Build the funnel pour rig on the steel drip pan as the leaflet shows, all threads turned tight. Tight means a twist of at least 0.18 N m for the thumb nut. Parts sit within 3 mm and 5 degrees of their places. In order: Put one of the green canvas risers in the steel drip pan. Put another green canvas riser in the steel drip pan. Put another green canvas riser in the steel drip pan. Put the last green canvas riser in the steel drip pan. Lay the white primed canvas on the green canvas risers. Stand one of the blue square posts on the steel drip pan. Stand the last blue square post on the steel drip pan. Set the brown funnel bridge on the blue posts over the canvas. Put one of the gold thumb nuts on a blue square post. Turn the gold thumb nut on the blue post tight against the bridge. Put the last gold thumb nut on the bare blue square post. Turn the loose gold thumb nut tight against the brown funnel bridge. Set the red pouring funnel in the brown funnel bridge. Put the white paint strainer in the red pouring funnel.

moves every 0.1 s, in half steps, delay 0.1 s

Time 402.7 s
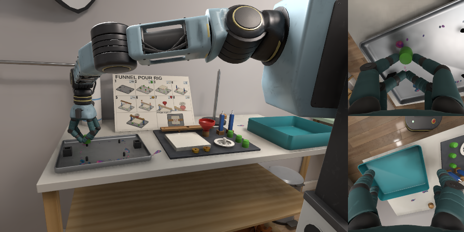C515 R640511463500600500400500497112t519434631i519566631m481566631r481434631e699468416 L417573424498600501600502502020t519518630i519481631m481495626r481505626e464493366

L503522497
L503526497
L503526497
L500526496
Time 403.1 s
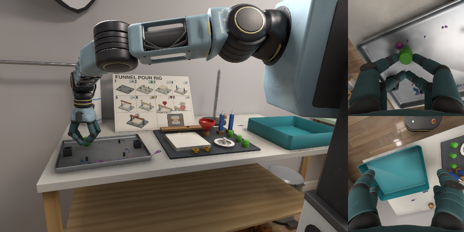C515 R641511462500600500400500497112t519434631i519566631m481566631r481434631e699468416 L417575424497600502600503503020t519518630i519481631m481495627r481505627e464494367

L500522496
Lt500479491m500518489r500482489
hold
hold
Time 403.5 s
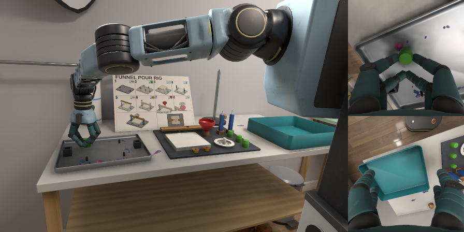C515 R641511462500600500400500497112t519434631i519566631m481566631r481434631e699468416 L417576424497600503600503503020t518517630i519481630m481495627r481505626e464495368

L502512495t500484494i500526489m500514492r500486492e498494501
L502508495t500494498i500509497m500505497r500495497
L502504495t500501500i500499500m500499500r500501500
L502496495t500503500i500497500m500497500r500503500
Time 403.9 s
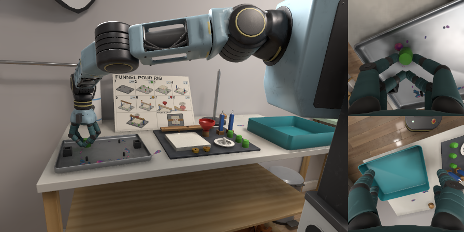C515 R641511462500600500400500497112t519434631i519566631m481566631r481434631e699468416 L417576424497600502600503503022t518518630i519480631m481494627r481506627e464493368

L505476496t500505500i500495500m500495500r500505500
L508450499t500509500i500491500m500486502r500515502
L522418499t500507501i500494501m500484504r500516504
L534394498t500503501i500497500m500486503r500514503
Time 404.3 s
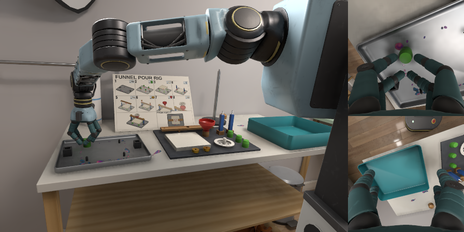C515 R640511463500600500400500497112t519434631i519566631m481566631r481434631e699468416 L418571424498600502600502502035t518525630i519474631m481486628r481515628e464494364

L549382498m500491502r500509502
L565382498i500501500m500495501
L578390498r500503501
L585402500
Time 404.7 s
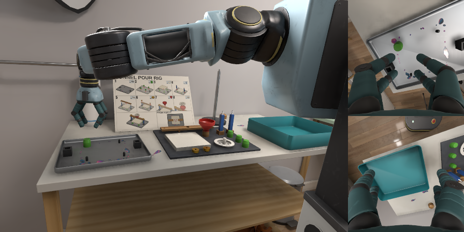C515 R640511463500600500400500497112t519434631i519566631m481566631r481434631e699468416 L427551424497600502600503502038t518527631i519473631m481474631r481526631e466499355

L576420499
L559442500m500499500
L537466499
hold
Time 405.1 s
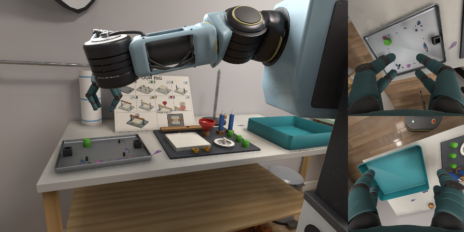C515 R640511463500600500400500497112t519434631i519566631m481566631r481434631e699468416 L439538425497600502600503503037t518527631i519473631m481474631r481527631e467500353

hold
hold
hold
hold
L508502499500502500500
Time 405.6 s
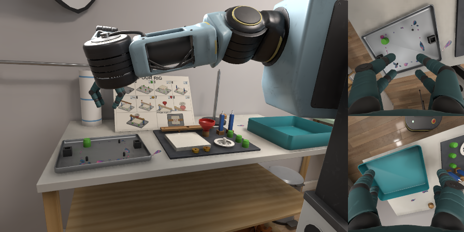C515 R640511463500600500400500497112t519434631i519566631m481566631r481434631e699468416 L440537425497600501600503503037t518527631i519473631m481473631r481527631e467500353

L517508499500506496500
L531516502501512493500e505516498
L546524506503518488500e509530500
L564532511506522484500e513542505
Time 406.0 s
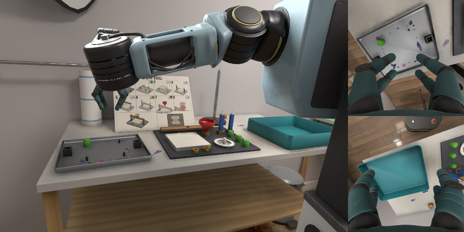C515 R640511463500600500400500497112t519434631i519566631m481566631r481434631e699468416 L446541425503600502600498495037t518527631i519473631m481473631r481527631e468502353

L581538521506526480500e516552512
L600540534508528474500e520560522
L620538550509526472500e522562534
L641532567512520468500e525562546
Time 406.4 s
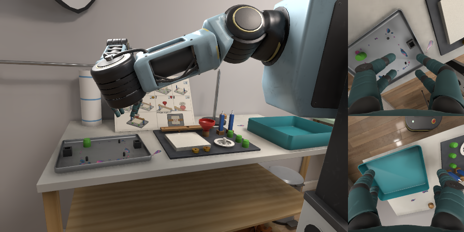C515 R640511463500600500400500497112t519434631i519566631m481566631r481434631e699468416 L461547431516599505597486480037t518527631i519473631m481473631r481527631e471512356

L663524581511512467500e527560560
L680512591508504464500e529556577
L698496596505498463500e531548591
L711478593502496464500
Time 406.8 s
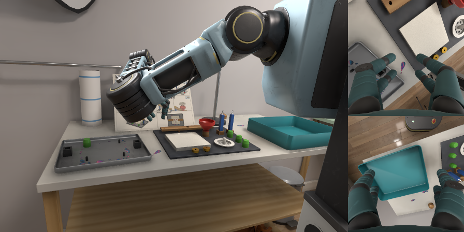C515 R640511463500600500400500497112t519434631i519566631m481566631r481434631e699468416 L492551447536593508591467475037t518527631i519473631m481473631r481527631e476522369

L724460582497496469500e538524610
L732446564494500472500e539508618
L731434543490502478500e541492622
L722430518489506485500e542474621
